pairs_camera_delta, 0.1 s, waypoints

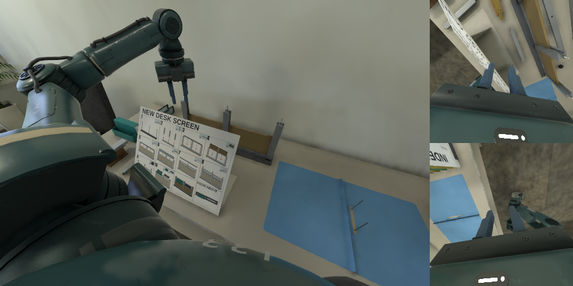R 442 301 82, 0 75 67, -42 61 -68, 34. L -122 -154 542, 0 73 68, 94 -23 24, 31. Base. Head 41 42. Camera 569, 0 -74 -67

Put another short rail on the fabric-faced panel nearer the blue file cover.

R: position x=+0 y=+0 z=+0 rotation rx=-0.1 ry=-0.3 rz=-0.1 | L: position x=-34 y=+6 z=-1 rotation rx=-0.5 ry=+4.3 rz=+4.5 | base forward=+0 left=+0 turn_left=+0.0
